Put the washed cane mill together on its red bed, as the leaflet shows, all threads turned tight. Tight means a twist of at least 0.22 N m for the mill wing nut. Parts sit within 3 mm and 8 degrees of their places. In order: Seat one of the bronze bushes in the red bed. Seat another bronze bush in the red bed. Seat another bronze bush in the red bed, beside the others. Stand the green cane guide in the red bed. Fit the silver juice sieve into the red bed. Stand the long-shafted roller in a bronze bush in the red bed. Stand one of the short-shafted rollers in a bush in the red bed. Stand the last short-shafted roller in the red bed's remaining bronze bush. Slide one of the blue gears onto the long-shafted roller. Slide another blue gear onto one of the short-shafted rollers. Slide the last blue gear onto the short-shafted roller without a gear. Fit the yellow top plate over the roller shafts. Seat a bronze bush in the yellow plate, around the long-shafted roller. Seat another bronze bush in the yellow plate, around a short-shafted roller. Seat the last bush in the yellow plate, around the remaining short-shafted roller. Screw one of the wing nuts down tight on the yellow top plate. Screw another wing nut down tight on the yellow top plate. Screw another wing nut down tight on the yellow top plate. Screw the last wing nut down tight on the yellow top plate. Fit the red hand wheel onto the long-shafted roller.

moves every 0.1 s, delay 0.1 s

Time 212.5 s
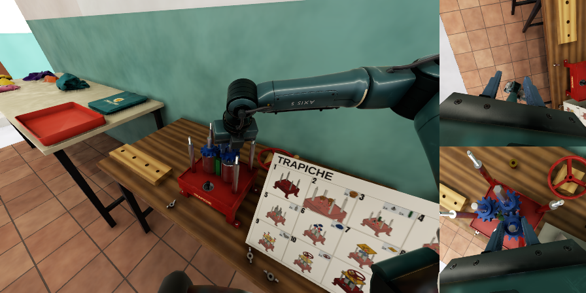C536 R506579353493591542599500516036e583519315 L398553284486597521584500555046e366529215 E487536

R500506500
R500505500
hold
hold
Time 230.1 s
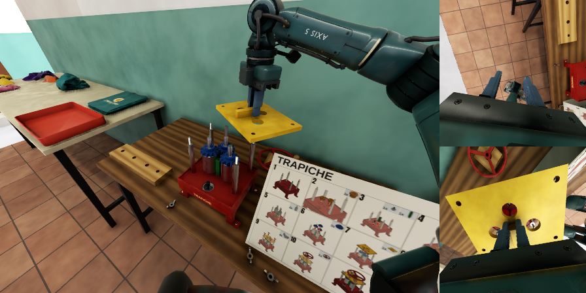C536 R521550358500600502543502410014e580516315 L398553284486597521584500555046e366529215 E487536

R477492502500483499500
R477493502501483499500
R478495502501484500500
R479497502500485500500
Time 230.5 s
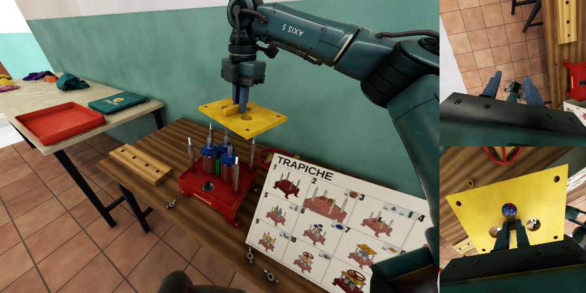C536 R511548359501600502564501423014e570515318 L398554284486597521584500555046e366529215 E487536

R482499502500487500500
R484501501500489500500
R489506501501492500500
R492511500501494500500
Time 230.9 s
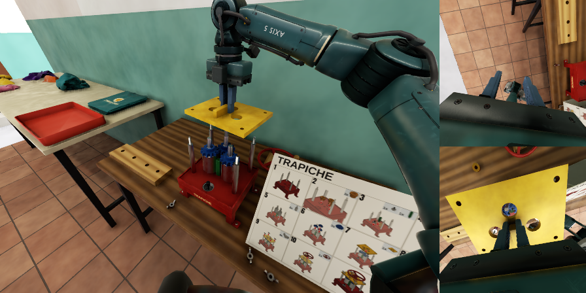C536 R503549360500600502579501438014e563516319 L398554284486597521584500555046e366529215 E487536

R494514500500495500500
R495514500500496499500
R496514500500497499500
R498513499
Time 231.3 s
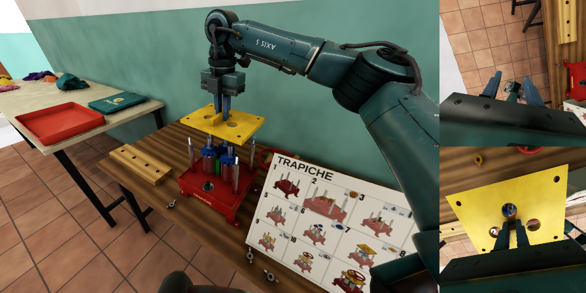C536 R500556360501600502583501445014e562519320 L398554284486597521584500555046e366529215 E487536

R500513499
R501511500
R500508500
R500504499
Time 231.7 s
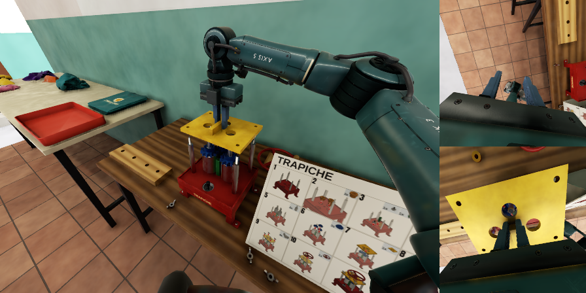C536 R499563361501600502584501446014e562522321 L398554284486597521584500555046e366529215 E487536

R500500499
hold
hold
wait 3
R499495498
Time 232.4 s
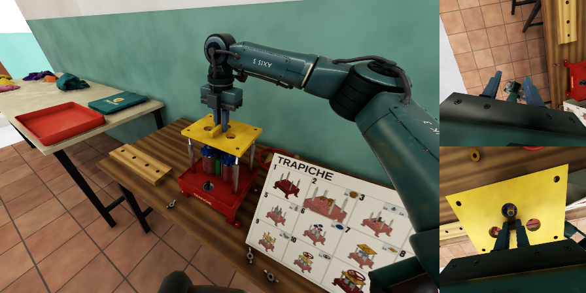C536 R499565361501600502584500446014e563523321 L398554284486597521584500555046e366529215 E487536

hold
R500496499
hold
hold
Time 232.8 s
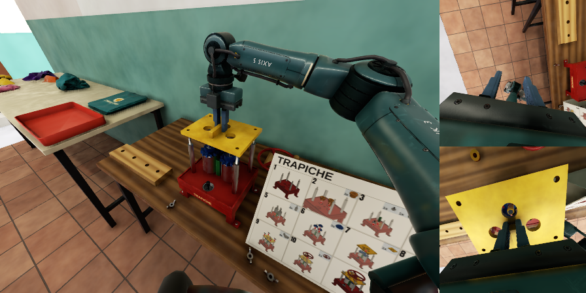C536 R499564360501600502584501446014e563523321 L398554284486597521584500555046e366529215 E487536

R500503499500499501500
R501508498
R501508498
R501504499
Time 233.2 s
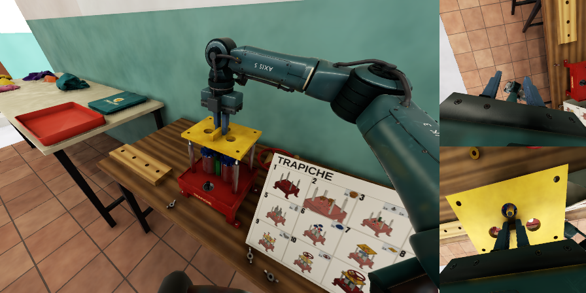C536 R499568360500600502584501446014e564524322 L398554284486597521584500555046e366529215 E487536

R500501500
R500498500
hold
hold
R500502499
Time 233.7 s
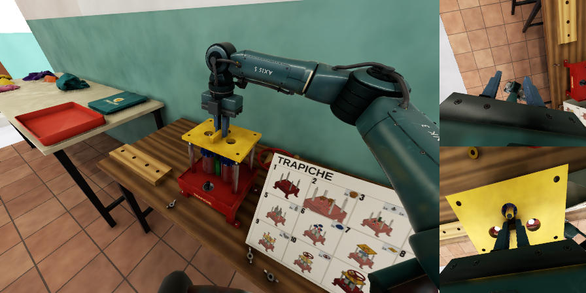C536 R499569360500600502584501446014e564525322 L398554284486597521584500555046e366529215 E487536

R500509499e502502500
R500512499e500502501
R500513499500500500510
R500507499
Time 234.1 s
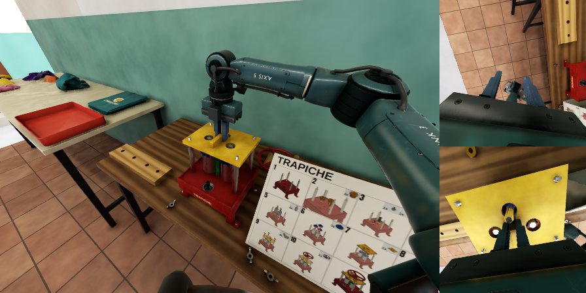C536 R499574360500600502584501446014e565527322 L398554284486597521584500555046e366529215 E487536

hold
R500501500
hold
hold
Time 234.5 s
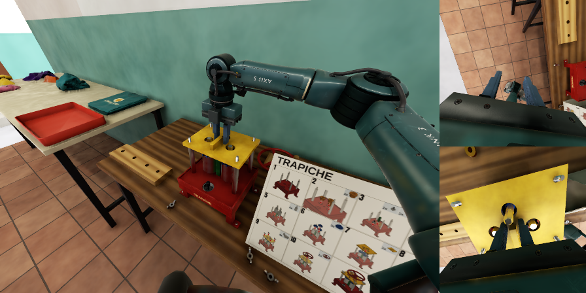C536 R499575360500600502584501446024e565527322 L398554284486597521584500555046e366529215 E487536

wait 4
R500501501
hold
hold
R500492501
R501481501
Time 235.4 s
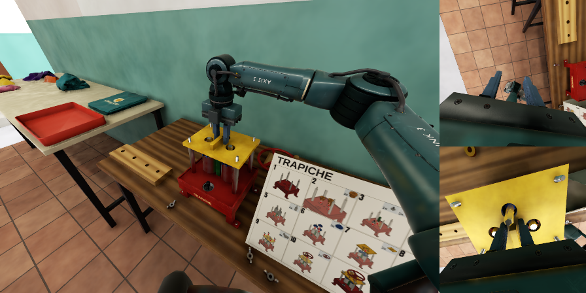C536 R499575360500600502584501446024e565528322 L398554284486597522584500555046e366529215 E487536

R503467501
R508460501
R524466505501500499500
R539481509503500498538
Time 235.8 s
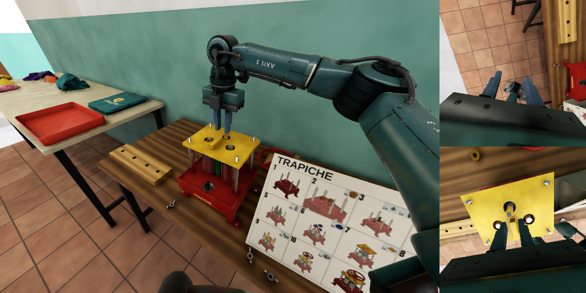C536 R501563361500600502585501447024e564522321 L398554284486597521584500555046e366529215 E487536

R548501510503500497500
R549517510503500497500
R548526510503500497500
R547527510503500498500
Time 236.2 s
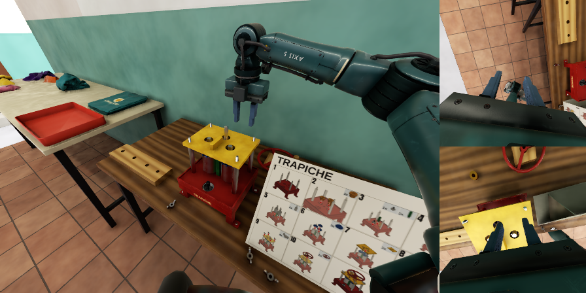C536 R519562365503600507585501447044e578523318 L398554284486597522584500555046e366529215 E487536

R547527510503500498500e533511487
R547528510503500497500
R548527510504500497500
R547527510504500498500
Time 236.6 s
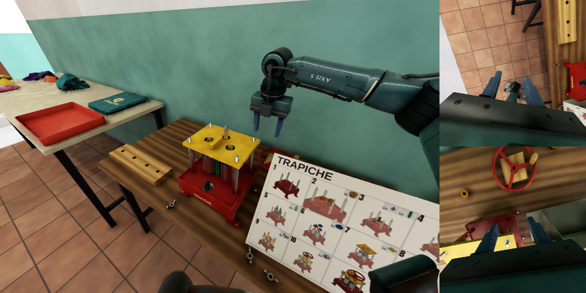C536 R540573370507599512585501447062e592528313 L398554284486597522584500555046e366529215 E487536

R547527510503500498500
R548527510503500497500
R548527510503500497500
R547527510503500498500
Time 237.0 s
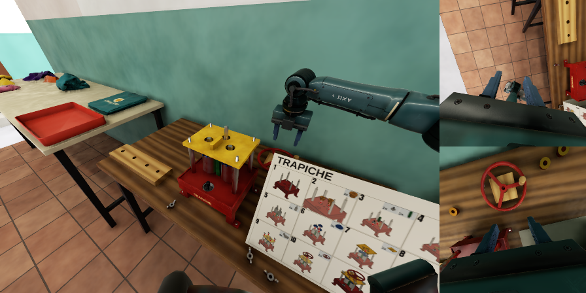C536 R561585374510598517585500447062e603534306 L398554284486597521584500555046e366529215 E487536

R547527511504500498500
R547527510504500498500
R548527510504500497500
R548527510504500497500e508506491
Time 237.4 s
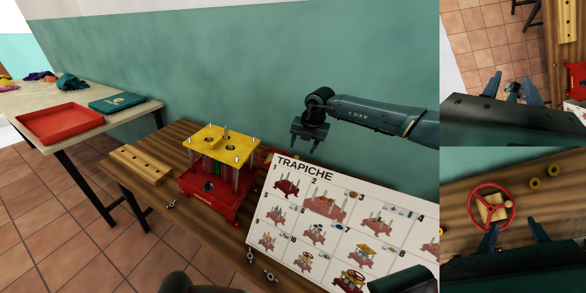C536 R581597379513597522585501447062e610539301 L398554284486597522584500555046e366529215 E487536

R546526510503500498500
R545525510503500498500
R540523508503501498500
R533520507503501498500
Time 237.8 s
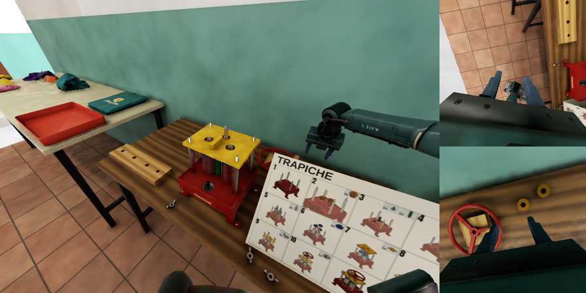C536 R601608383516595526585500447062e612543298 L398553284486597522584500555046e366529215 E487536

R520519505
R510520502501500499500
R504516501
R502510500
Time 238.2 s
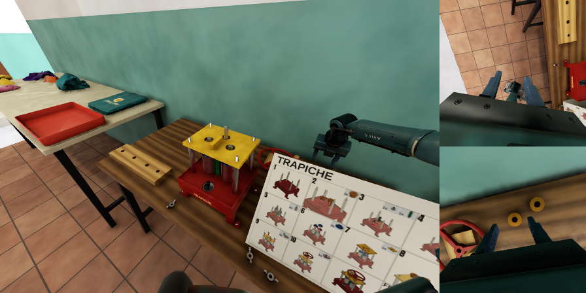C536 R611617386518594528584500446062e612546298 L398553284486597522584500555046e366529215 E487536

R500504500
R500502500
hold
hold
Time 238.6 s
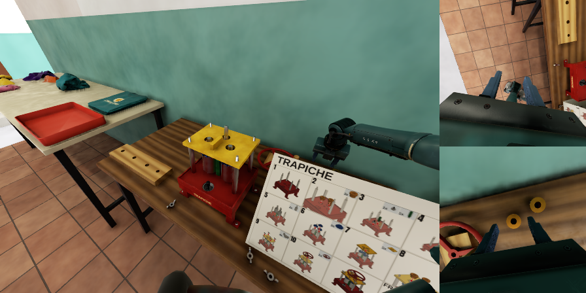C536 R612620386518594528584500446062e612547298 L398553284486597521584500555046e366529215 E487536

R499500500
hold
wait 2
R501506501
R501513502
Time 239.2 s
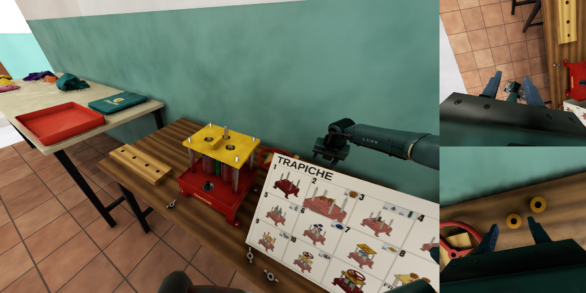C536 R611621386518594528584500446062e612547298 L398553284486597521584500555046e366529215 E487536

R501519502
R501521503
R501519502
R500514501
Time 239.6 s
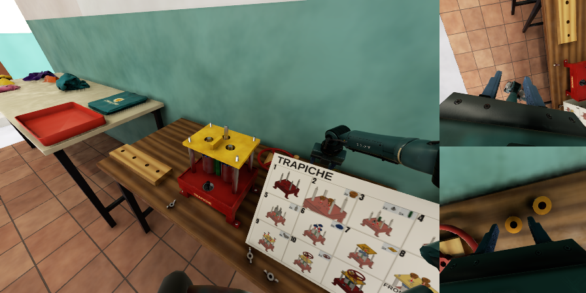C536 R612629387518594528584500446062e609550301 L398553284486597521584500555046e366529215 E487536

R501509500
R500506500
R500503500
hold
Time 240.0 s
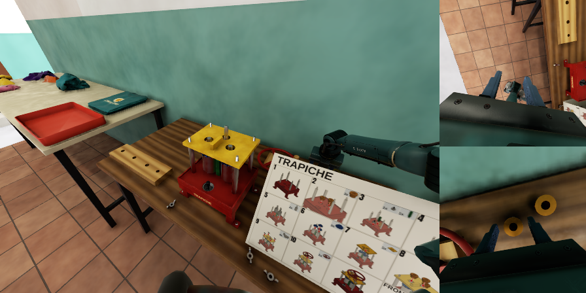C536 R612633387518594528584500446062e608552302 L398553284486597521584500555046e366529215 E487536

R500500500
R500500500501499500464
hold
R500500500500500500500
hold
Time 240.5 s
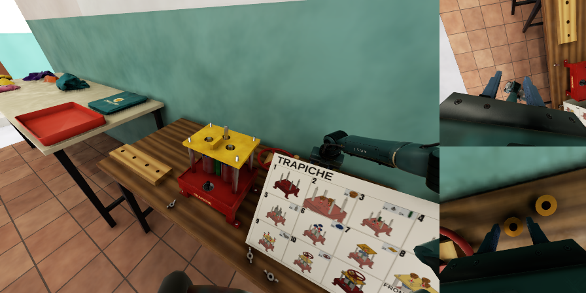C536 R612633387518594529585500447051e608552301 L398553284486597521584500555046e366529215 E487536

hold
hold
hold
hold
R500491500
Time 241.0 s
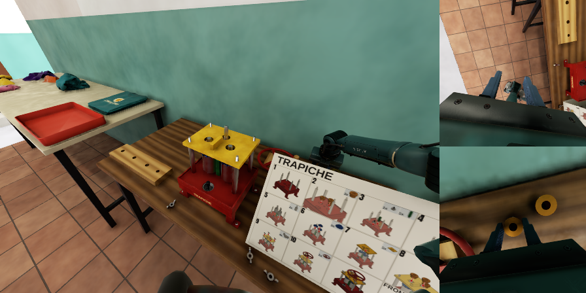C536 R612633387518594529584500446039e608552301 L398553284486597521584500555046e366529215 E487536

R499480500
R494468499
R487460497
R476458496
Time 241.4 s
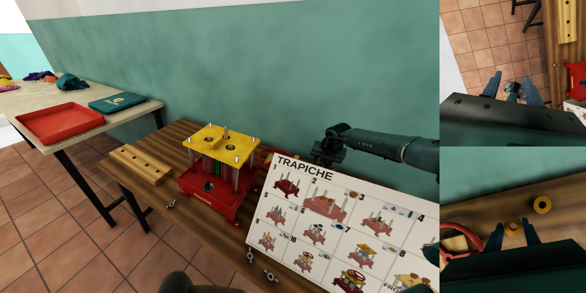C536 R610623386518594529585500447039e610549300 L398553284486597521584500555046e366529215 E487536

R466461494e503483498 Le500500500
R458466493
R455469492
R454471492
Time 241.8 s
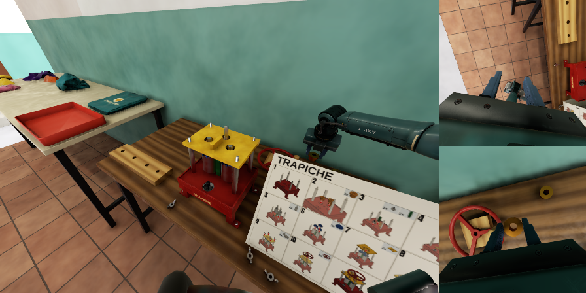C536 R595607384518594529584500446039e612542298 L398553284486597521584500555046e366529215 E487536

R453471493
R453472493
R453472492
R453471492
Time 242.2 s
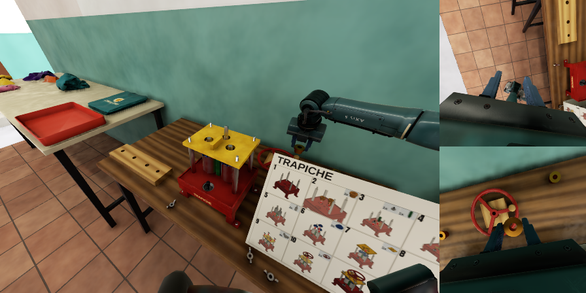C536 R575594380518594529584500446039e609539301 L398553284486597521584500555046e366529215 E487536

R454471492e481484515
R454471493
R454471493
R453471492
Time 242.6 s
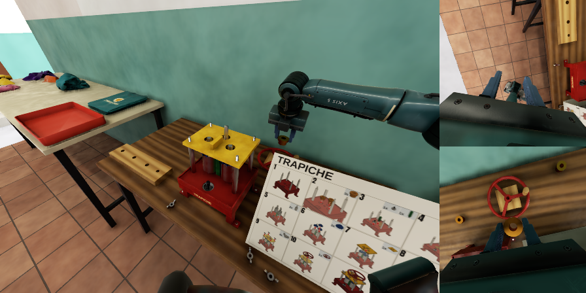C536 R555581377518594529584500446039e601532308 L398553284486597521584500555046e366529215 E487536

R453470492
R454471492
R454471493
R453471493
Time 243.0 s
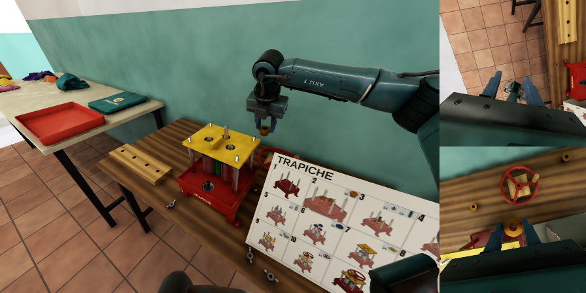C536 R535569373518594529584500447039e589526314 L398553284486597521584500555046e366529215 E487536

R454471492
R455471492
R457473493
R464477494
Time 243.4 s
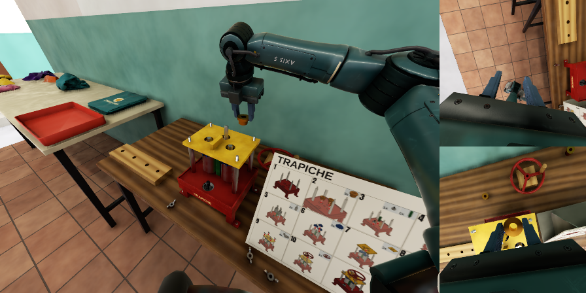C536 R515557369518594529584500446039e573519319 L398553284486597521584500555046e366529215 E487536

R472484495
R482496497
R490508498
R496512500
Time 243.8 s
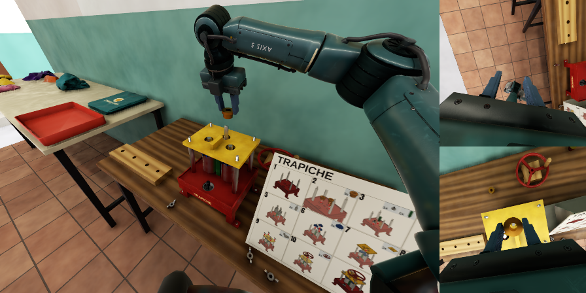C536 R505552367518594529584500446039e562516320 L398553284486597521584500555046e366529215 E487536

R498509500
R499505500
hold
hold
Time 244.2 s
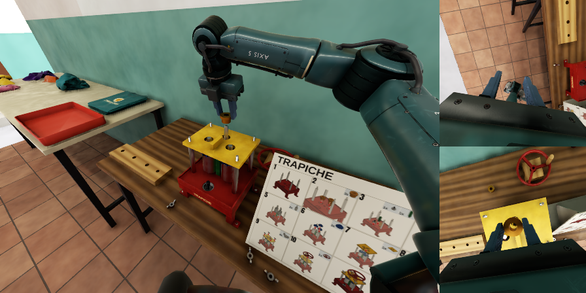C536 R504556367518594529585500447039e561517320 L398553284486597521584500555046e366529215 E487536

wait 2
R501505499
R501510498
R501511499
R500507500
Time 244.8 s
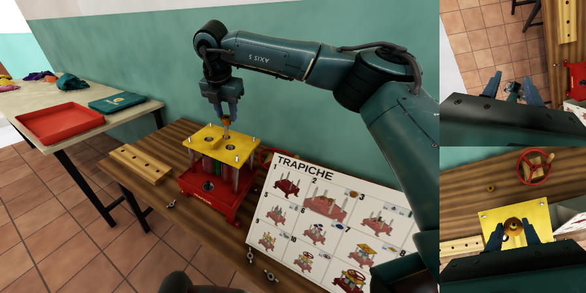C536 R504558367518594529585500447039e562519320 L398553284486597521584500555046e366529215 E487536

hold
R500501500
hold
hold
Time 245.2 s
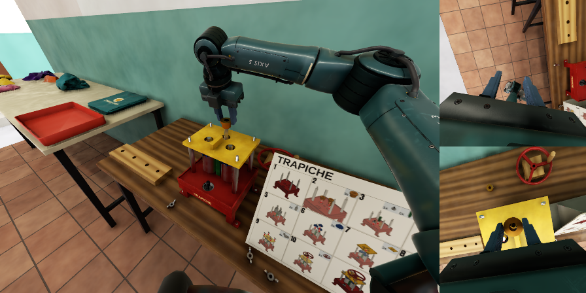C536 R504560367518594529585500447039e562519321 L398553284486597521584500555046e366529215 E487536

R500505500
R500512500
R500516500e502504501
R500517500e502504501
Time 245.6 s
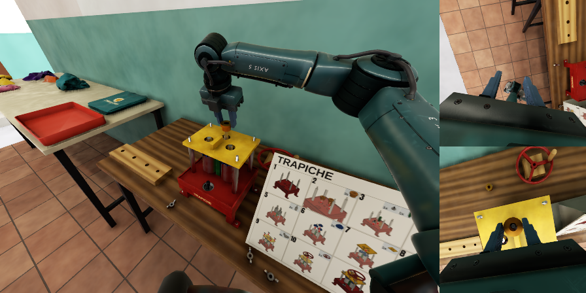C536 R504564367518594529585500447039e563521321 L398553284486597521584500555046e366529215 E487536

R500513499
R500510499
R500506500
R500505500
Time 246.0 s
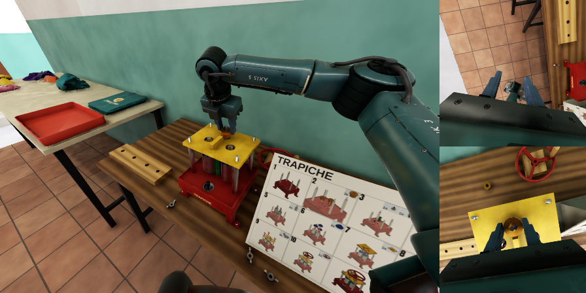C536 R504569367518594529585500447039e563523321 L398553284486597521584500555046e366529215 E487536

hold
hold
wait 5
R499499501
hold
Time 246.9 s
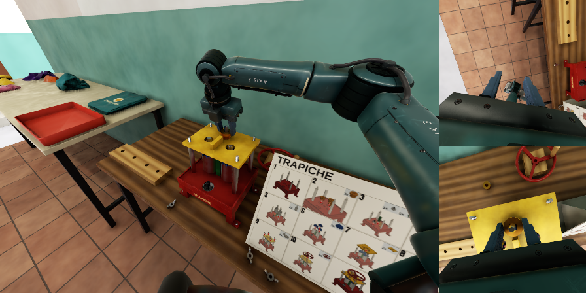C536 R504570367518594529585500447039e563523322 L398553284486597521584500555046e366529215 E487536

R500502501
R500505501
hold
hold
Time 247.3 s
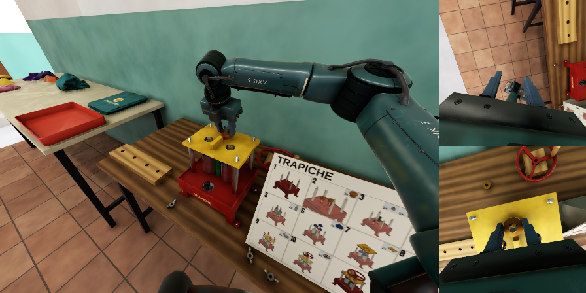C536 R504571367518594529585500447039e563524322 L398553284486597521584500555046e366529215 E487536

R500500500
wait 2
R500500501
R501500501
R500500501
hold
R499500501
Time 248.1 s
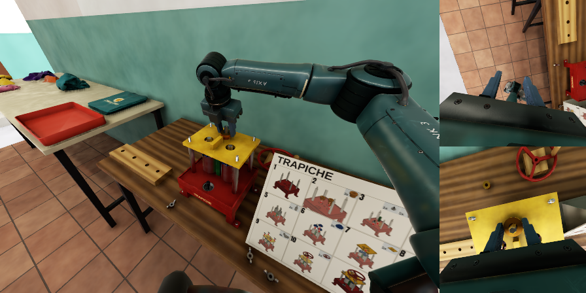C536 R504571367518594529585500447039e563524322 L398553284486597521584500555046e366529215 E487536

hold
R499500500
R499500499
hold
